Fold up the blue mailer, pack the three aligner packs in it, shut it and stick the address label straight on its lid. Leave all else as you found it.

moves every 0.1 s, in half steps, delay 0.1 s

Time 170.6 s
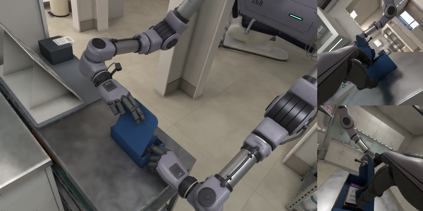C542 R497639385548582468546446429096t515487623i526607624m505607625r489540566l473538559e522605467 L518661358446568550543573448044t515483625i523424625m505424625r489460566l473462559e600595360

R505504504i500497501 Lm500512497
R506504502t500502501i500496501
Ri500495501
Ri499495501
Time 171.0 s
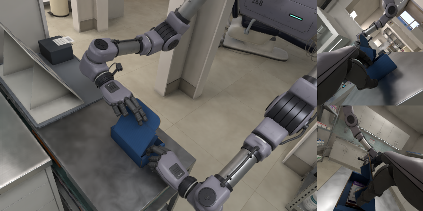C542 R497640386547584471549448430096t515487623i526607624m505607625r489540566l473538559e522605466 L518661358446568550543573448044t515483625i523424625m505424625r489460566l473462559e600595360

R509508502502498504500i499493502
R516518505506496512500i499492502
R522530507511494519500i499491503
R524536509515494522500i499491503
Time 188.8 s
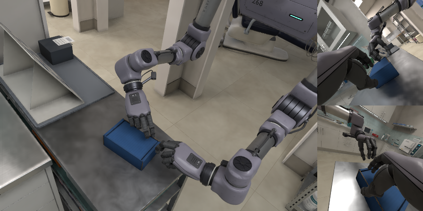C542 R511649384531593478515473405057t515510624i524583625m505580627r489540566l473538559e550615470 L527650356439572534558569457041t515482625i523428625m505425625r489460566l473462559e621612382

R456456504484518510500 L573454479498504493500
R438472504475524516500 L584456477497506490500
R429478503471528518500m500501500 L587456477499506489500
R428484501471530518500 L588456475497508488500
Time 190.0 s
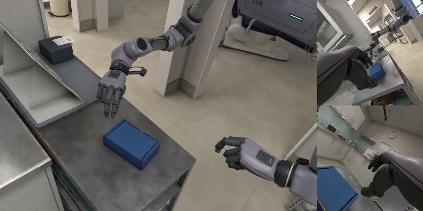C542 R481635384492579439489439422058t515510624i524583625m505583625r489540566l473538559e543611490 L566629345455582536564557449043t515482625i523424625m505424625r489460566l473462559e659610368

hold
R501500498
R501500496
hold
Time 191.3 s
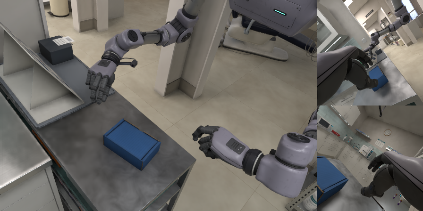C542 R466635402486579440481438423058t515510624i524583625m505583625r489540566l473538559e537611501 L546629356459582540559557443043t515482625i523424625m505424625r489460566l473462559e641610370

B515436425
B515434422
B515432419
B515434422
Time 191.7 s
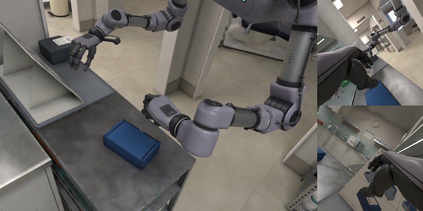C542 R439635447474579444466439429058t515510624i524583625m505583625r489540566l473538559e529611529 L508629385468582548546557432043t515482625i523424625m505424625r489460566l473462559e604610379

B515437426
B514441431
B512450441
B510460453
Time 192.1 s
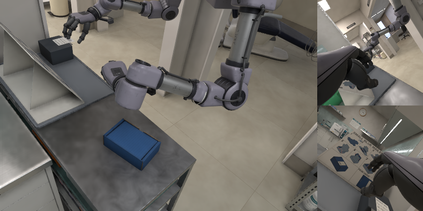C542 R421635499463579451452438438058t515510624i524583625m505583625r489540566l473538559e528611559 L475629423479582554530557424043t515482625i523424625m505424625r489460566l473462559e568610396

B508470464
B505482478
B502492490
hold
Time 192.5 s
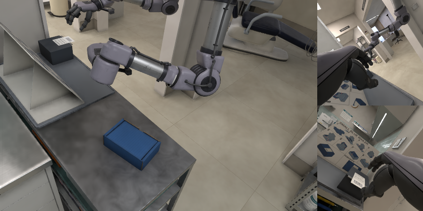C542 R417635526457579456445439443058t515510624i524583625m505583625r489540566l473538559e529611574 L463629445485582556521558421043t515482625i523424625m505424625r489460566l473462559e552610408

hold
hold
hold
hold
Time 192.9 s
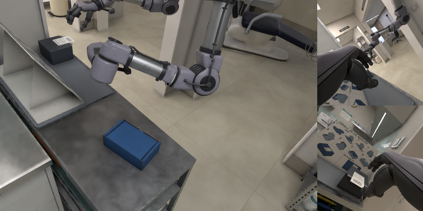C542 R417635526457579456445439444058t515510624i524583625m505583625r489540566l473538559e530611574 L463629445485582555521557421043t515482625i523424625m505424625r489460566l473462559e552610408

R500520494490500510500t500502500i500498500m500498500
R498538490479500521500t500506500i499495500m500494500
R500552492473502525500t500509500i499491500m500491500
R496548492473502525500t500511500i499490500m500490500
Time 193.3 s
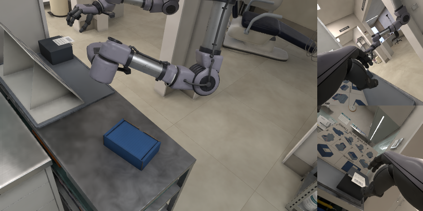C542 R417639525452573450449431448054t515512624i524581626m505581625r489540566l473538559e530611575 L463629445485582555521557421043t515482625i523424625m505424625r489460566l473462559e551610408

R492542492477502523500t500504500i500495500m500495500
R488532488479502521500t500503500i500495500m500496500
R486524486484500515500t500499500i500499500m500499500
R483518481490500510500t500508499i500495499m500495499r500500499l500500499
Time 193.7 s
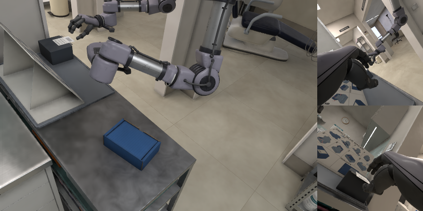C542 R415647523441555441461416461037t515521625i523572626m505572625r489540566l473538559e524610576 L463629445485582555521557421043t515482625i523424625m505424625r489460566l473462559e551610408

R481514481494500506500t500501500i500499500m500499500r500500501l500499500
R483512479496500506500t500502500i500498500m500499500r500500501
R488506488i500501500m500501500l500500501
hold
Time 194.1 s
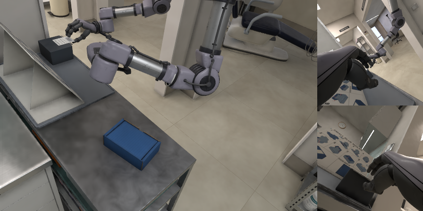C542 R412650519437547438466412467031t515524624i522569625m505569625r489540566l473537559e517611571 L463629445485582555521557421043t515482625i523424625m505424625r489460566l473462559e551610408

R500500500
hold
R500500498498500500500t500502500i500499500m500499500
R500500500t500505500i500496500m500496500
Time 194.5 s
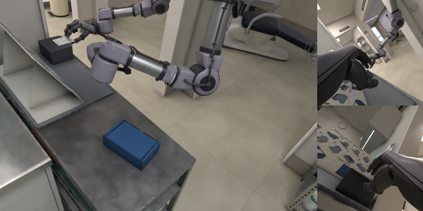C542 R411650518437547438467412467031t515524624i523570625m505570625r489540566l473538560e516611570 L463629445485582556521557421043t515482625i523424625m505424625r489460566l473462559e551610408

hold
Rt500505500i500496500m500496500
Rt500504500i500496500m500496500
Rt500504500i500496500m500496500
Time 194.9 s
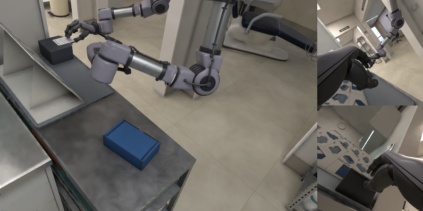C542 R411650518437546438467411467021t515529624i522565625m505565625r489540566l473538560e516611570 L463629445485582556521557421043t515482625i523424625m505424625r489460566l473462559e551610408

Rt500504500i500496500m500496500
Rt500504500i500496500m500496500
Rt500504500i500496500m500496500
Rt500504500i500496500m500495500
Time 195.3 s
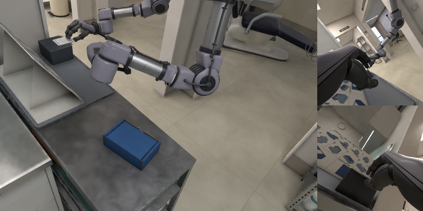C542 R411650518437547438467411467011t515534624i522560625m505560625r489540566l473538560e516611570 L463629445485582556521557421043t515482625i523424625m505424625r489460566l473462559e551610408

Rt500504500i500496500m500495500
Rt500504500i500495500m500495500
Rt499505500i500495500m500495500
Rt500505500i500495500m500499500
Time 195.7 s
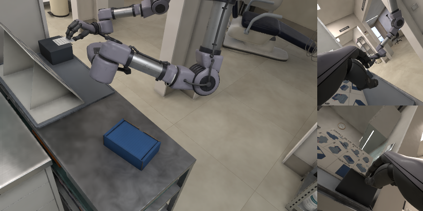C542 R411650518437547438467411467002t515538625i521555625m505555626r489540566l473538560e516611570 L463629445485582556521557421043t515482625i523424625m505424625r489460566l473462559e551610408

Rt500503499i500499499m500498499
Rt501507497i500497498m500496497r500500498l500500498
Rt501511495i500495497m500493496r500500497
Ri500494498m500494497r500500497l500500497
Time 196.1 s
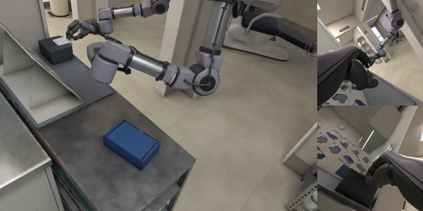C542 R411650518437546437467411467000t515541624i521555625m505554625r489541565l473538559e516611570 L463629445485582556521557421043t515482625i523424625m505424625r489460566l473462559e551610408

Rt501509497r500500497
Rr500500497l500500498
Rr500500497l500500498
Rr500500497l500500498
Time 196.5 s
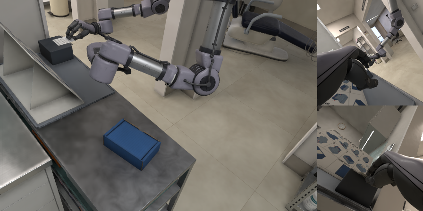C542 R411650518437546437467411467000t515541624i521554625m505554625r489541561l473538556e516611570 L463629445485582556521557421043t515482625i523424625m505424625r489460566l473462559e551610408

Rr500501497l500500498
Rr500501497l500501498
Rl500501498
hold
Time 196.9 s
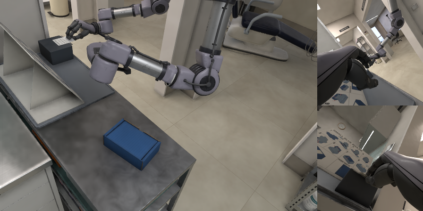C542 R411650518437546437467411467000t515541624i521554625m505554625r488541557l473538553e516611570 L463629445485582556521557421043t515482625i523424625m505424625r489460566l473462559e551610408

Rr500501499l500501498
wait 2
R500496500
R502488500502500498500
R502478500504500494500
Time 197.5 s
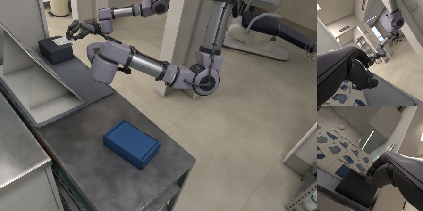C542 R411650518437546437467411467000t515541624i521554625m505554625r488542556l472540551e516611570 L463629445485582556521557421043t515482625i523424625m505424625r489460566l473462559e551610408

R504468500506500492500
R506456502512498488500
R504448504516498485500
R502440506521500481500i500494498l500501500
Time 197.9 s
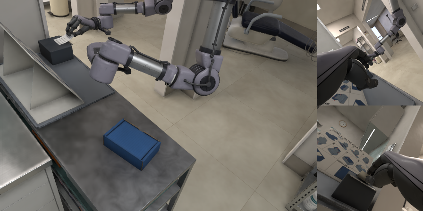C542 R412644518440553440462415463000t515542624i521554625m505553625r488542556l472540551e522611572 L463629445485582556521557421043t515482625i523424625m505424625r489460566l473462559e551610408

R504438508521504479500
R503446528521510479500
R500460550519516479500
R500476574517522483500
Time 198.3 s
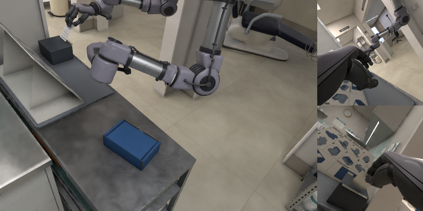C542 R413633521448569449450427452000t515542624i521554625m505553625r488542556l472540551e528612571 L463629445485582556521557421043t515482625i523424625m505424625r489460566l473462559e551610408

R499488588512526484500
R500498570508520490500
R499500534504510496500
hold
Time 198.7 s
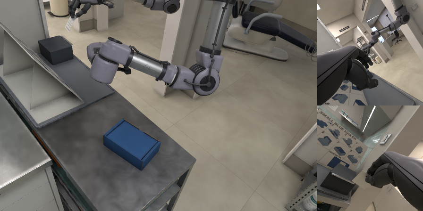C542 R413629537450578463436438455000t515542624i521554625m505553625r488542556l472540551e532610578 L463629445485582556521558421043t515482625i523424625m505424625r489460566l473462559e551610408

hold
hold
hold
R500502500
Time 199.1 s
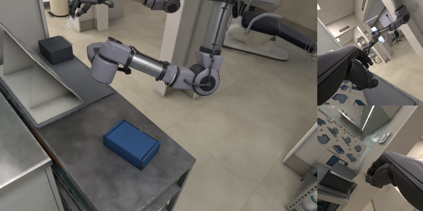C542 R413629538449579464435438455000t515542624i521554625m505553625r488542556l472540551e532610578 L463629445485582556521557421043t515482625i523424625m505424625r489460566l473462559e551610408

R500504502
hold
hold
hold
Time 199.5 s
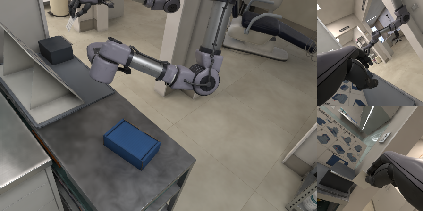C542 R413630538449579464435438455000t515542624i521554625m505553625r488542556l472540551e532610578 L463629445485582556521557421043t515482625i523424625m505424625r489460566l473462559e551610408

B499501501
B497506503
B494512506
B490520509
B485527512
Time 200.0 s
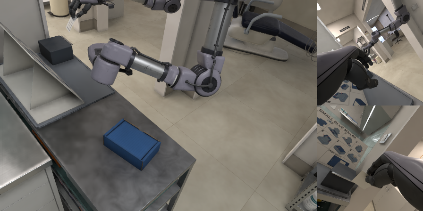C542 R414630535450579464436438455000t515542624i521554625m505553625r488542556l472540551e533610576 L464629443485582555522558421043t515482625i523424625m505424625r489460566l473462559e554610406

B481534516
R502500498 B477540519
Ri499493497 B474546522
B471551524
